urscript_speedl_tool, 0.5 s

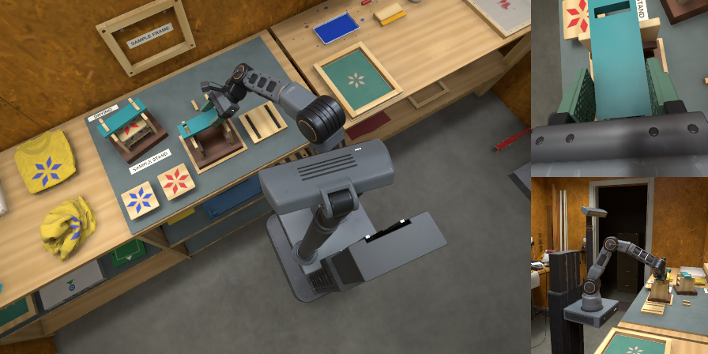R -225 969 575, -72 57 -40, -48 0 88, 55. Base. Camera 1168, -3 94 34, 100 3 0

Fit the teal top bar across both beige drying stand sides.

speedl(in_tool([-0.016, 0.000, 0.009, 0.00, 0.00, 0.00]), a=5)
rq_move(140)
set_base([0.000, 0.000, 0.000])
